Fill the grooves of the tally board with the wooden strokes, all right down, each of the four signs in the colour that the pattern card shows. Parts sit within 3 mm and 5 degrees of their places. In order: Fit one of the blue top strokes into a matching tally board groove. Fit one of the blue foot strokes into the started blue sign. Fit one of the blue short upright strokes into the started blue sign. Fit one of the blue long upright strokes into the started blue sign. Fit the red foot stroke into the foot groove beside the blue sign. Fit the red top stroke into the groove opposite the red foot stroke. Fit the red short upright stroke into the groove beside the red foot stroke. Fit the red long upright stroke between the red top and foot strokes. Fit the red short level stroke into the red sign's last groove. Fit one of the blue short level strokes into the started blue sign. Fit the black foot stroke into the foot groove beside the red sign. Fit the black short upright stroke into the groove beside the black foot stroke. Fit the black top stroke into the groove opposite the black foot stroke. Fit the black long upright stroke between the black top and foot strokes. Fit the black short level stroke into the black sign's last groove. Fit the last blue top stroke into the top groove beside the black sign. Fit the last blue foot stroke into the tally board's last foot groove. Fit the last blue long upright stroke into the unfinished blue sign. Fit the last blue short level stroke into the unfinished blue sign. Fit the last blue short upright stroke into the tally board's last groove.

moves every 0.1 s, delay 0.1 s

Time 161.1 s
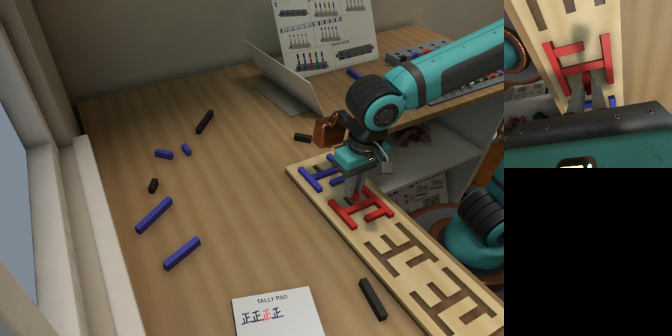C541 R557650396500600500410500455013

hold
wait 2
R502499501
hold
hold
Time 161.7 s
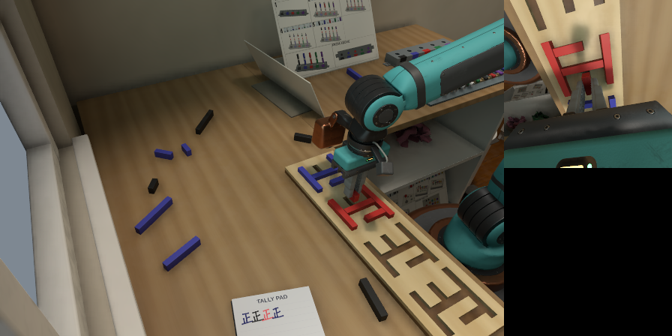C541 R557650396500600500411500455013

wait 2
R501501500
R501503500
R501509500
R501513500
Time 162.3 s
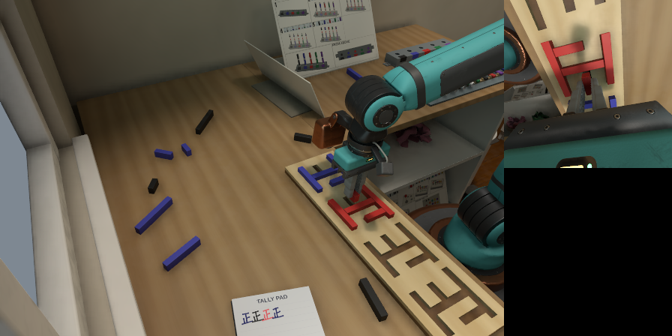C541 R557651397500600500411500455013

R501515500
R502513500
R502508500
hold
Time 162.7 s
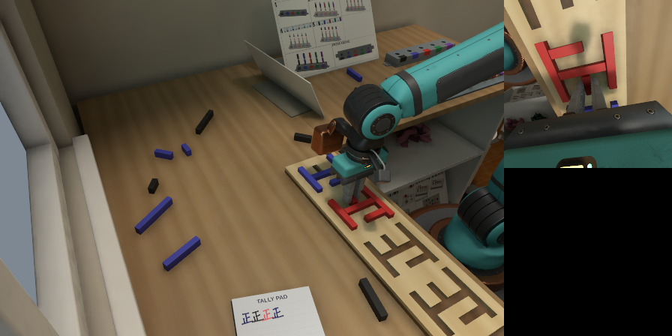C541 R557655397500600500411500455013

hold
hold
R501500500500500500517
hold
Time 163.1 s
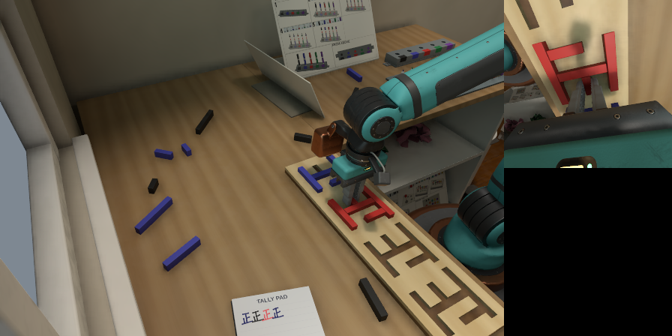C541 R557656396500600500410500455013

hold
hold
R501496501
R500487501
R497476503
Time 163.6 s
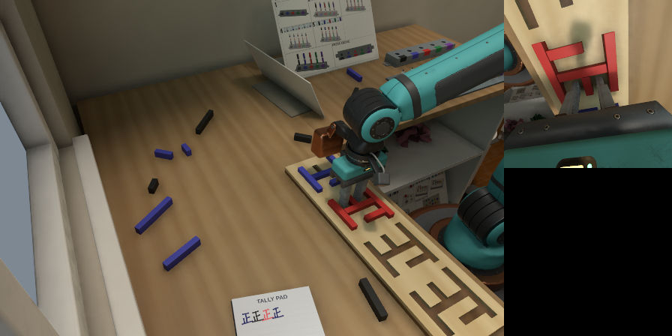C541 R557656397500600500411500455030

R483467509
R468466516500499500500
R451474524500498500500
R442483529
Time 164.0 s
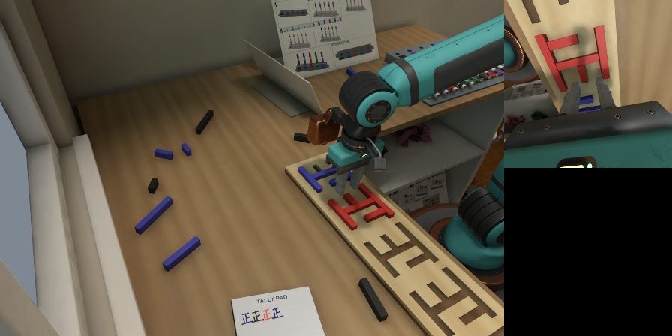C541 R552648399500600500411500455030

R437490531500498500500
R436493532500498500500
R436495533501498501500
R436496533501498501500
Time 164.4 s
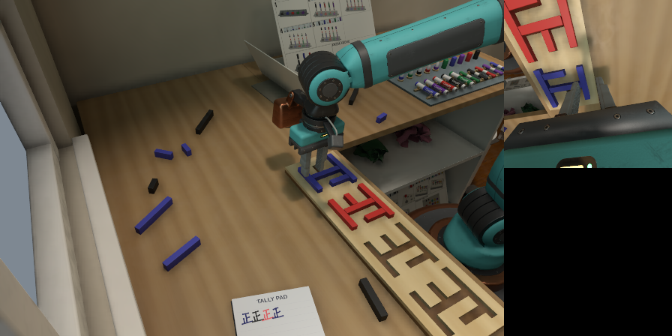C541 R532643409501600499412500453030

R436497533501498501500
R436497532500498501500
R436499533500498501500
R436499533500498501500
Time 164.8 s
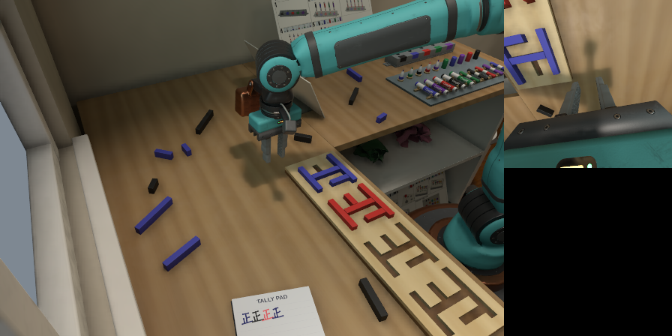C541 R510642421500600500413500451030

R435501533500498501500
R436502532500498500500
R436503532501498500500
R436503532501498501500
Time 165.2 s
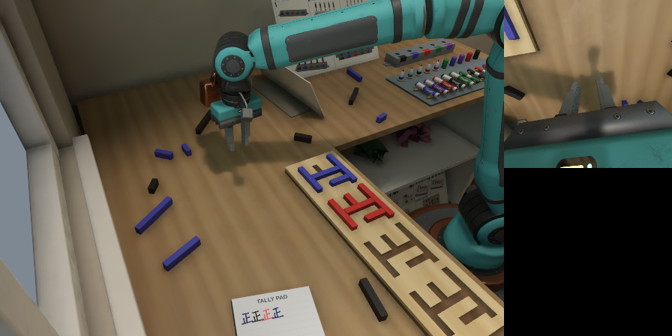C541 R489643432500600499414500449030

R436504532501498501500
R438506532500498501500
R445513528500498501500
R455519523
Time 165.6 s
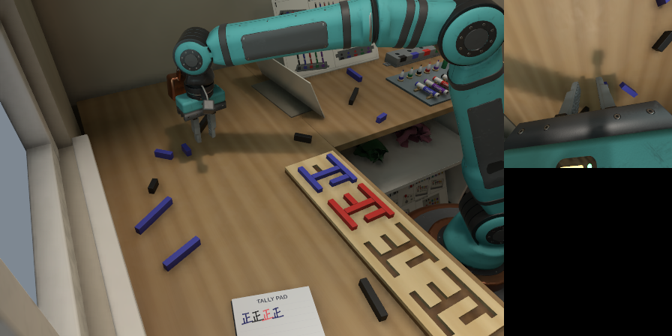C541 R467644443500600500415500447030

R471522515
R485520509
R495513503
hold
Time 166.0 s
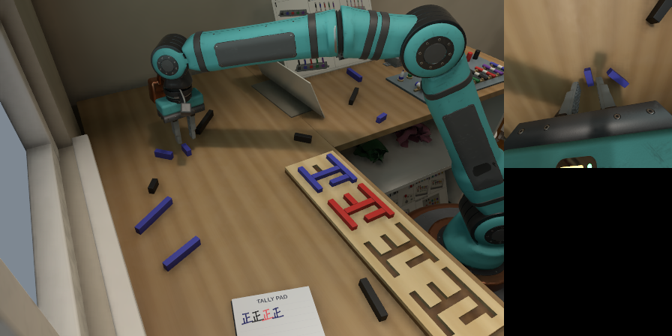C541 R455652450500600500416500446030

hold
R501499500
hold
hold
R501506500
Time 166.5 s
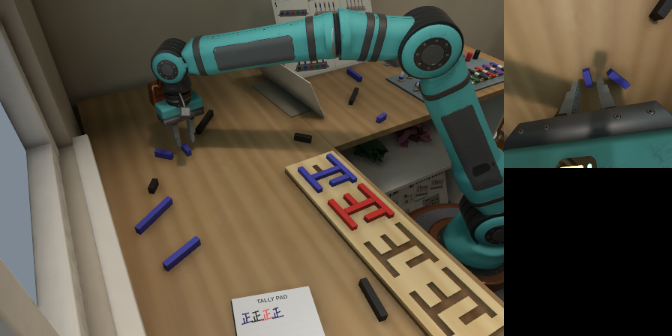C541 R455653450500600500416500446030

R501513500
R501516500
R501514500
hold
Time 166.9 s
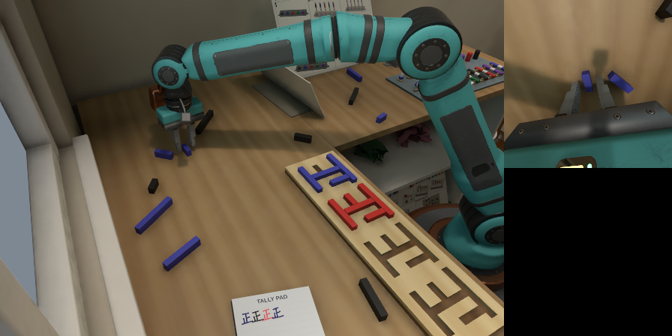C541 R455658450500600500416500446030

R502503500
hold
hold
hold
R501498500500500500470
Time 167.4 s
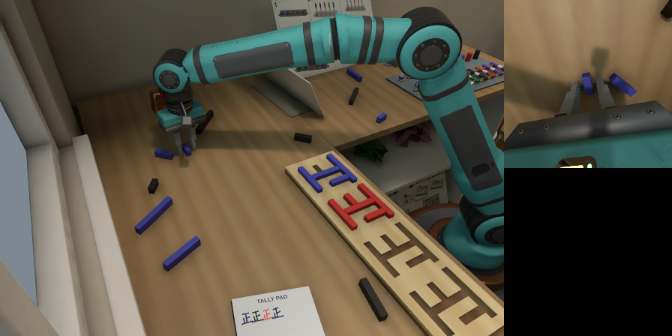C541 R455659450500600500416500446030

hold
hold
hold
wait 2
R501487500
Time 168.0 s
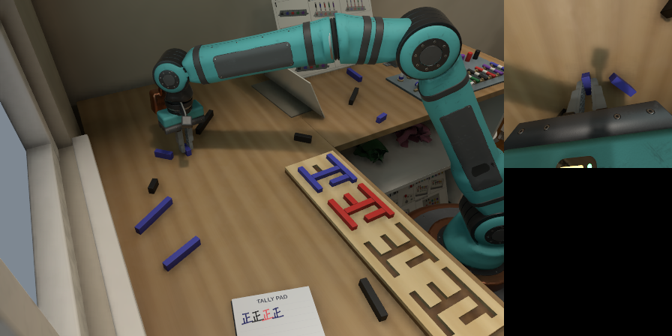C541 R455659450500600500416500446013

R504475499
R515461496
R530457493500501500500
R547464489
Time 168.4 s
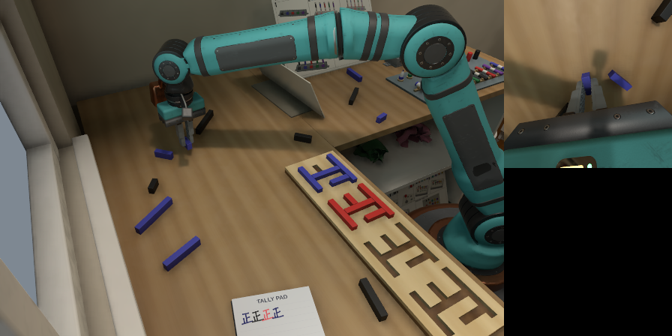C541 R457652449500600500416500446013

R560476485500502500500
R568487483500502499500
R571492482500503499500
R572495482500503499500
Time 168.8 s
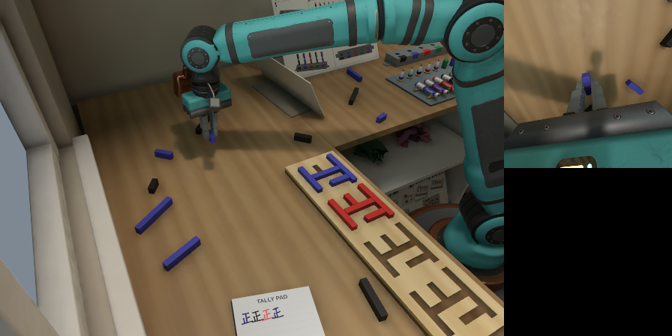C541 R479644443500600500415500448013

R572496482500503500500
R572497482500502500500
R572498482500502500500
R572500482500503500500
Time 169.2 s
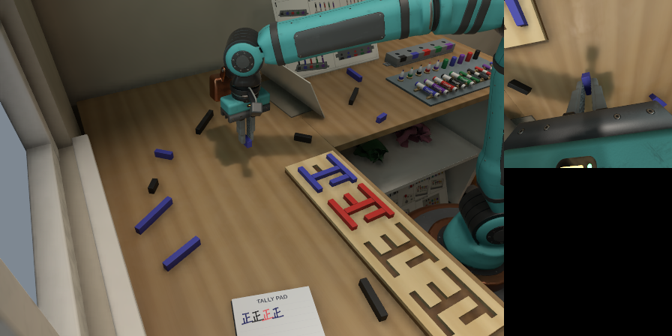C541 R502643437499600500413500451013

R572501482
R572502482499503499500
R570504482
R565507484500502499500
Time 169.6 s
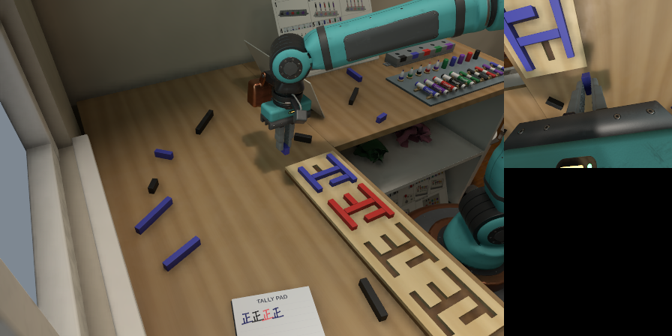C541 R526644430500600500411500454013

R556510486500502500500
R541512490
R527513493
R514510497
